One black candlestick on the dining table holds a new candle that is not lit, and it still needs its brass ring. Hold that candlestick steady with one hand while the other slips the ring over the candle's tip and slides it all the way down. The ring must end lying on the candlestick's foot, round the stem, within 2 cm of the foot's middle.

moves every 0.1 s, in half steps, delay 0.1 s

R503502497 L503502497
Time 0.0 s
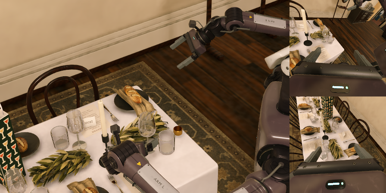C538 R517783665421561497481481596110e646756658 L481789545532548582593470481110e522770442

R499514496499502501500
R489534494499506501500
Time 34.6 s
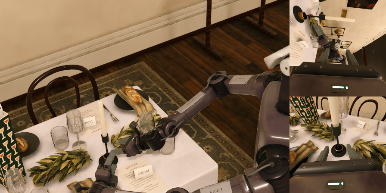C538 R454861617422550538543499590066e567805646 L454828565527500596500400500055e512796481

R538480482
R519490491
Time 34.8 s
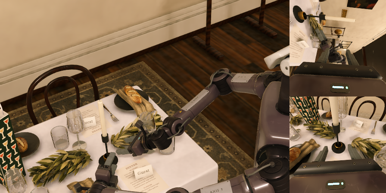C538 R459859614422550538543499590066e569804648 L454828565527500596500400500055e512796481

R506498497
hold
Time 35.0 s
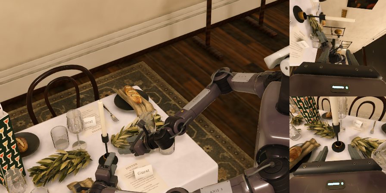C538 R459859614422550538543499590066e569804648 L454828565527500596500400500055e512796481

hold
hold
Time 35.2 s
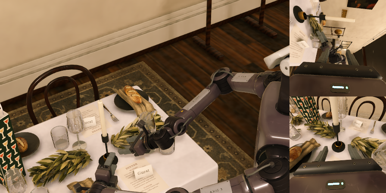C538 R459859614422550538543499590066e569804648 L454828565527500596500400500055e512796481

hold
hold
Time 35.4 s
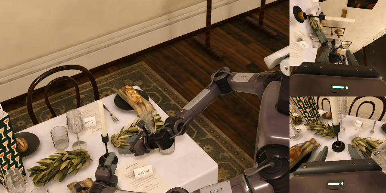C538 R459859614422550538543499590066e569804648 L454828565527500596500400500055e512796481

hold
hold
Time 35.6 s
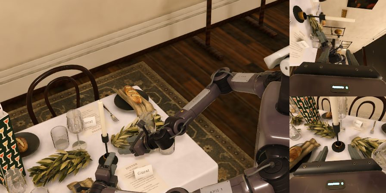C538 R459859614422550538543499590066e569804648 L454828565527500596500400500055e512796481

done
